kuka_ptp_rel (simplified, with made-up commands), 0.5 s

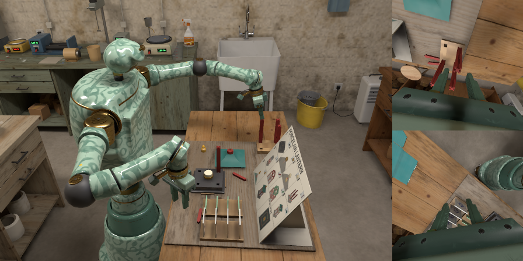R joints 89 81 -74 120 135 -122 27, 374 -387 1064, 0 0 -100, -81 59 0, 40. L joints 97 36 -93 61 111 -89 57, 654 307 1021, 25 2 -97, -7 100 0, 40. Torso joints 353. Base. Camera 581 -1159 1839, -15 83 -53, 99 15 -4

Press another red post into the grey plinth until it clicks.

R: PTP_REL {A1 0.01, A2 -0.05, A3 0.00, A4 -0.03, A5 0.01, A6 -0.03, A7 0.04}
L: PTP_REL {A1 -1.44, A2 -0.32, A3 0.21, A4 -0.62, A5 -1.55, A6 2.00, A7 -1.13}
L: GRIP(28.4)
